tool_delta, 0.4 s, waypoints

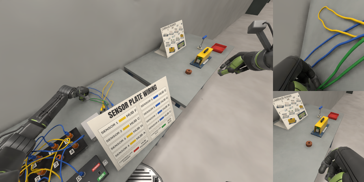R 356 278 366, -36 88 30, 64 0 77, 11, tips 18 29 107, 17 66 108, 7 44 74, -10 40 66, -21 39 59. L -385 622 486, -24 97 5, -23 0 -97, 0, tips 18 -35 106, 19 -51 108, 7 -44 67, -10 -40 60, -21 -40 54. Base. Head 0 48. Camera 620, 0 74 67, 100 0 0

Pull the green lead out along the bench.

R500500500500500500501t500500500i500500500m500500500r500500499l500500500 L502502485500501500501t500494497i501506497m500499496r500499498l500499497 B500500500 E500500
